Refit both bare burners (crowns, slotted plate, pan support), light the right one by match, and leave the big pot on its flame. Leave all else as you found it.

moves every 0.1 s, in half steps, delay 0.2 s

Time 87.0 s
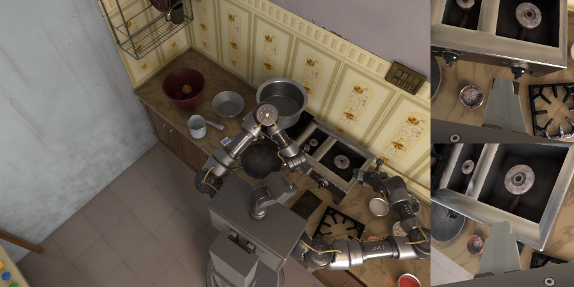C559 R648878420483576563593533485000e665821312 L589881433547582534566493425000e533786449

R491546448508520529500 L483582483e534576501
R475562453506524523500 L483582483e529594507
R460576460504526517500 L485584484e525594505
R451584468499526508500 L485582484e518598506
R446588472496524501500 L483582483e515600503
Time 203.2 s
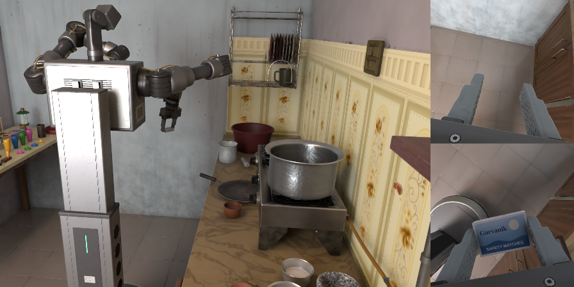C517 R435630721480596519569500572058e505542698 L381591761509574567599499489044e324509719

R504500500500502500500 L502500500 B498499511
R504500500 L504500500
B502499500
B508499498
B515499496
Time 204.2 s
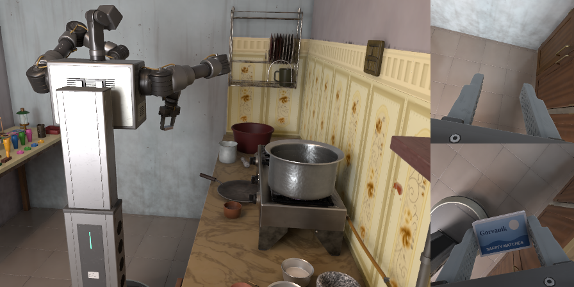C517 R436630733480596519570500572058e506542710 L382591772508574567599499489044e325509731

B549499488
B553499486
B558499485
B562500485
B564500483
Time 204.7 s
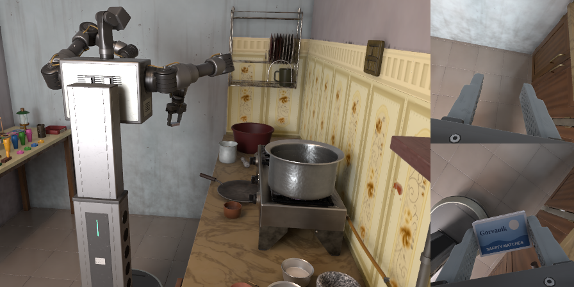C517 R445630756482596520574500568058e513542730 L393590799512574566599499483044e333509761

R498500502 B567499480
B570499478
B570499479
B572499479
R502500500 B571499478
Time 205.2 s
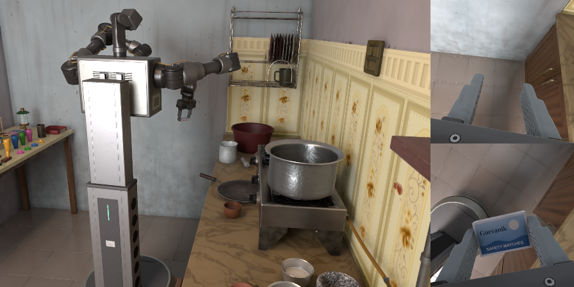C517 R458630788483596522579500562058e524541756 L409591834517574565597499476044e347509800

B572499478
B571499477
R500500498 B570499478
B567499479
B565499479
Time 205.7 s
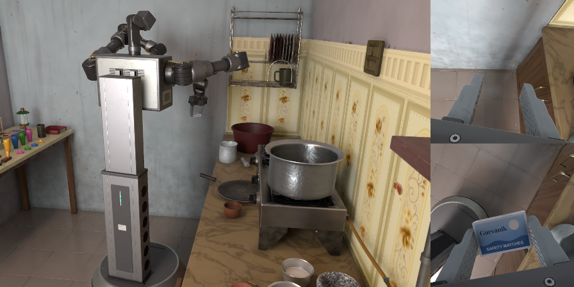C517 R474630819485596523583500555058e538541782 L429591869522574564595499468044e365509840

B562499480
B557499482
R498498498 B553499483
B550499484
B544499487
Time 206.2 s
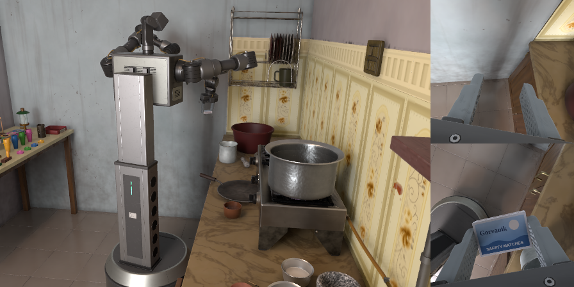C517 R491630844487596524587500549058e551542802 L450591897527574562592499461044e383509873

B540499489
B534499491
B528500492
B521500494
B515500495
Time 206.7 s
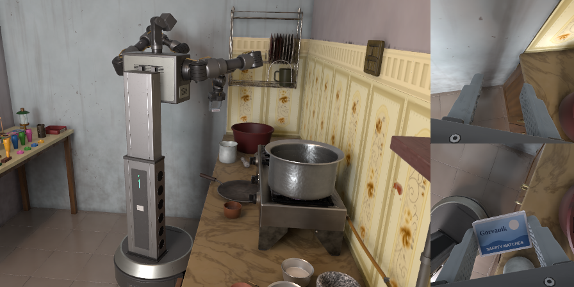C517 R502631860487596524589500545058e560541815 L463591914529574560591499458044e395509893

L496496494 B510500496
hold
hold
hold
hold
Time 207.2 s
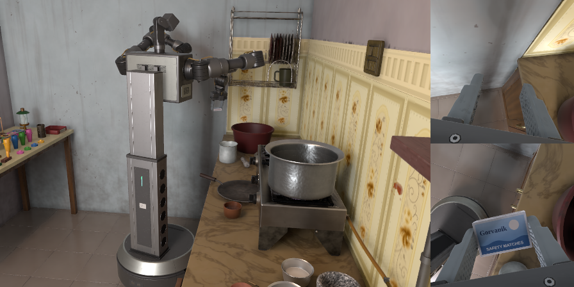C517 R504630863488596524589500545058e562542818 L466591918530574560590499457044e398509897

hold
hold
hold
hold
hold
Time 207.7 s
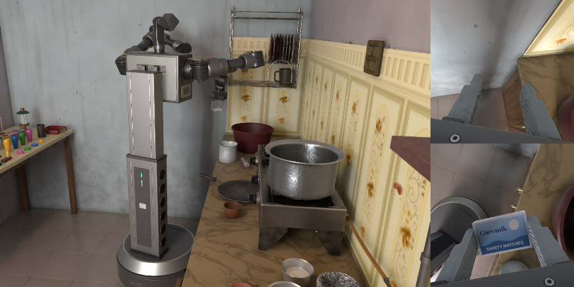C517 R504630863488596524590500545058e562541818 L466591917530574560590499457044e398509897

R500502498 L498502498
R500512500e500512500 L500512500e500512500
R500528500e500528500 L500528500e500528500
R500542500e500542500 L500544500e500542500
R500552502e500552502 L500552500e502550502
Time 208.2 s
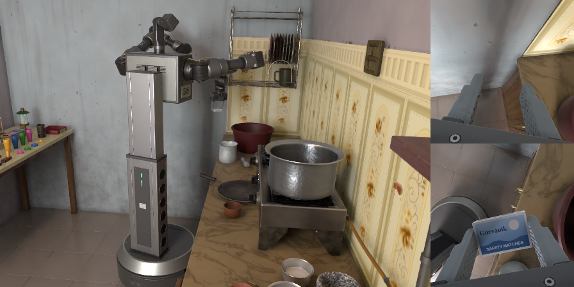C517 R504633862488596524590500545058e562544818 L466594917530574560590499457044e398512897

R500552500e500550502 L500552500e502550502
R498548500e500546500 L500546500e502546500
R498544498e500544500 L500544500e500544500
R500542500e500544500 L500542500e500544500
R500540500e500542498 L498540500e498542500
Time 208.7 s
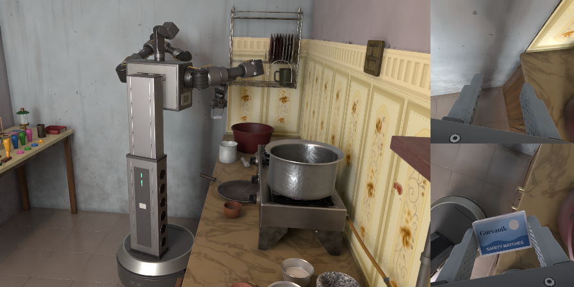C517 R504646863488596524590500545058e562557818 L466606917530574560590499457044e398524898

R500530500e500534498 L500532500e496536496
R500516500 L500516500
hold
hold
L498502498
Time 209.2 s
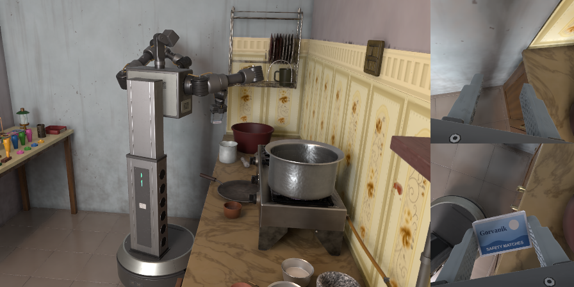C517 R504652863488596524590500545058e562563818 L466612918530574560590499457044e398531897

hold
R500500500
R506500496500504500500
R520500486500510500500
R540500473500520500500
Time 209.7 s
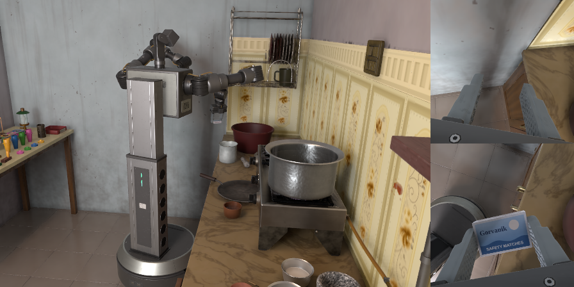C517 R505652862488596525590500544058e563564817 L466613917530574560590499457044e398531897

R558500461500530500500
R571500453500536500500
R575500451500538500500
R573500451500538500500e527502416
R573500451500538500500e521502416
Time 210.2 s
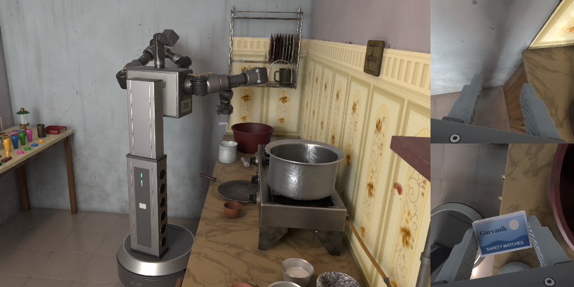C517 R519652853494596527598500519058e570565801 L466613917530574560590499457044e398531897

R573500453500538498500
R573500451500538498500
R575500451500538500500
R575500449498538500500
R575500449498538500500
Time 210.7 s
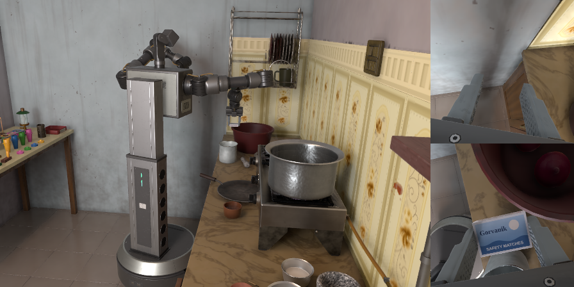C517 R538652840504596527599500486058e574567778 L466613917530574560590499457044e398531897

R573500453500538500500
R573500453500538498500
R573500451500538498500
R573500451500538498500
R573500449500538500500
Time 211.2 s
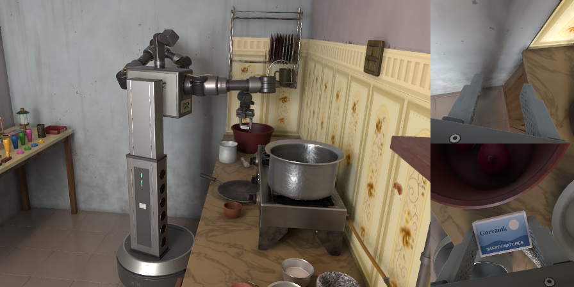C517 R558652828513596524588500453058e574572758 L466613917530574560590499457044e398531897

R573498449500538500500
R573498451500538500500
R573500449498538498500
R571500449498538498500
R571500449500538498500
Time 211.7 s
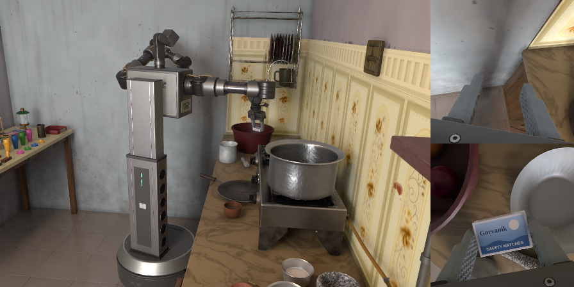C517 R577652814520596518568500426058e570577743 L466613917530574560590499457044e398531897

R571500451500538500500
R571502451500538500500
R567508451500538498500
R565514453500538498500e494512488
R563518455500538498500e496510496
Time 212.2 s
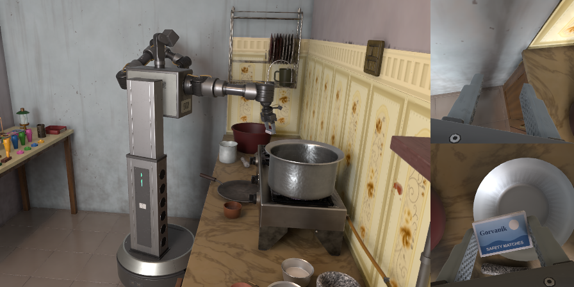C517 R595653801525596511539500408058e568579736 L466613917530574560590499457044e398531897

R561524457500538500500e498504500
R559530457500538500500e500498506
R557536459498538498500e504498512
R554542461498538498500
R550548463500538498500
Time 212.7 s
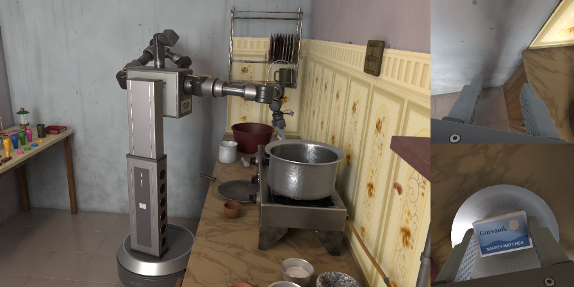C517 R611660790527596501506500400058e568580736 L466613917530574560590499457044e398531897

R546554465500536500500
R546558465500536500500
R544562467500538498500
R542564469500538498500
R542566469500536500500e515520558 Le500498500
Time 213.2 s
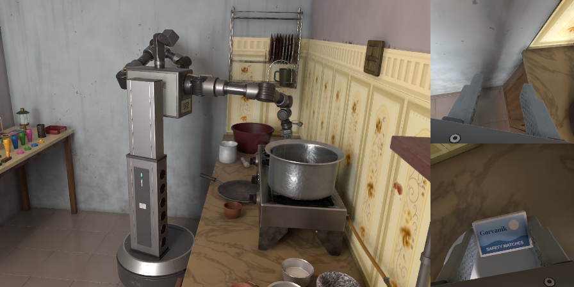C517 R623675781526596492472500404058e571579745 L466613917530574560590499457044e398531897

R542568469500536500500e513534566
R540574467500536500500e509544572
R536570476500526498500e505550568
R526566482500514498500e499550556
R514558488
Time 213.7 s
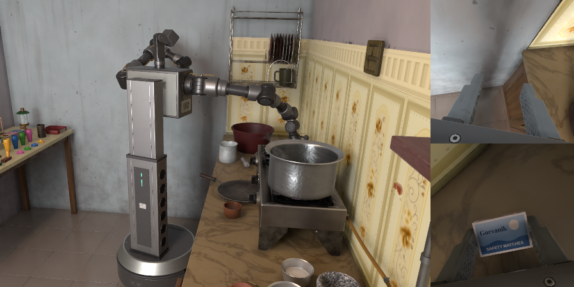C517 R634693773522596484444499417058e574588763 L466613917530574560590499457044e398531897

R506542494
R502528498500500500500
R500512500
hold
hold
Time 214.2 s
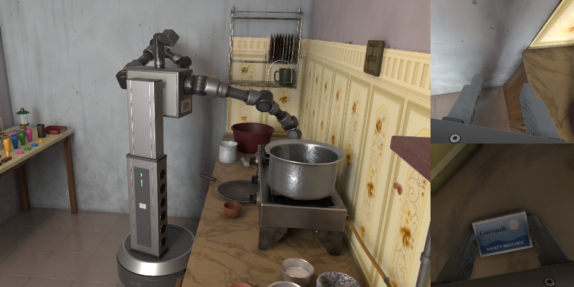C517 R636703772522596484442500418058e573597770 L466613917530574560590499457044e398531897

R500500500500500500513
hold
hold
hold
R500498500
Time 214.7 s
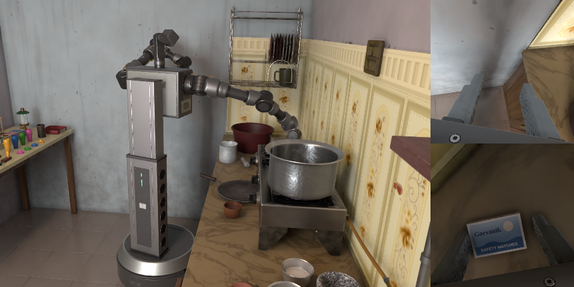C517 R636703772522596484443500418071e573597770 L466613917530574560590499457044e398531897

R500486500
R500472498
R498454498
R498442500
R498444500
R500460500
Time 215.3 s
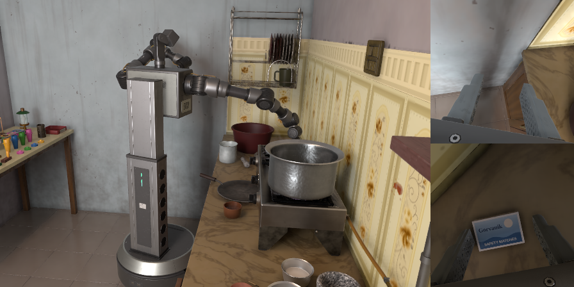C517 R636694772522596484443500418071e574590765 L466613917530574560590499457044e398531897

R500480500
R500494502
hold
hold
hold
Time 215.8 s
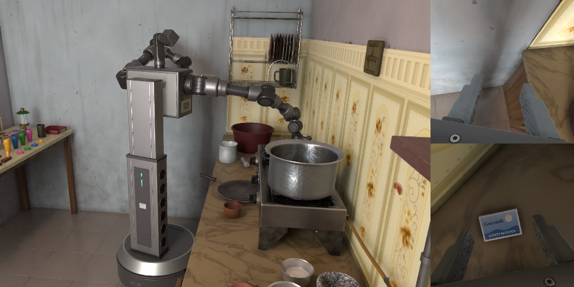C517 R636689772522596484443500418071e574587762 L466613917530574560590499457044e398531897

R500482500
R496464502500498498500
R484448512500492494500
R466442522498482492500
R454444533496474490500
R446450539496468486500
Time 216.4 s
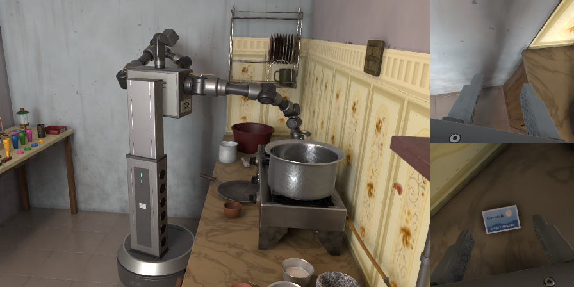C517 R633680774526595485448501415071e573581753 L466613917530574560590499457044e398531897

R445456543496468484500
R443456543496468486500
R443456543494468486500
R443456543494468486500
R443458543496468486500
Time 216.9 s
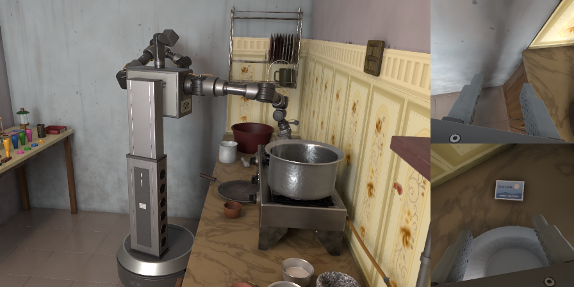C517 R619668784542590491474502403071e569579740 L466613917530574560590499457044e398531897

R447460541496470488500
R456468533496476490500
R468476524498482492500
R484488514500490496500
hold
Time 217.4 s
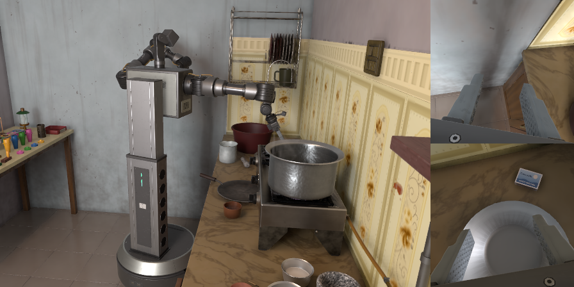C517 R606658794553585499498500400071e568579737 L466613917530574560590499457044e398531897

hold
hold
hold
hold
hold
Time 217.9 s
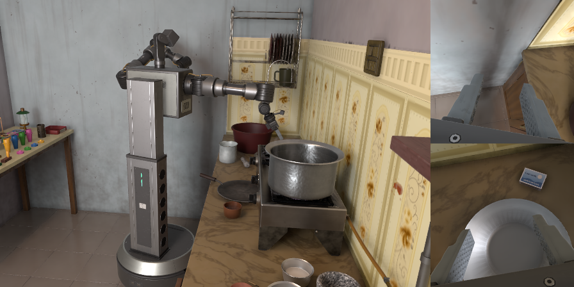C517 R606658794553585500499500400071e568579737 L466613917530574560590499457044e398531897

hold
hold
hold
hold
hold
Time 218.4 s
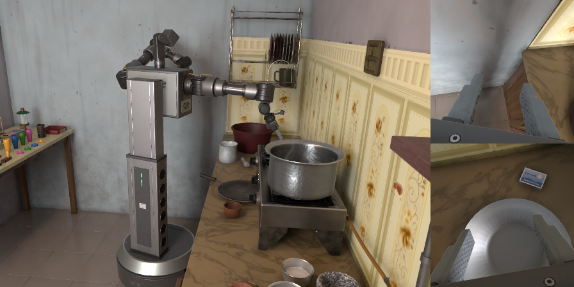C517 R606658794553585500499500400071e568579737 L466613917530574560590499457044e398531897

done
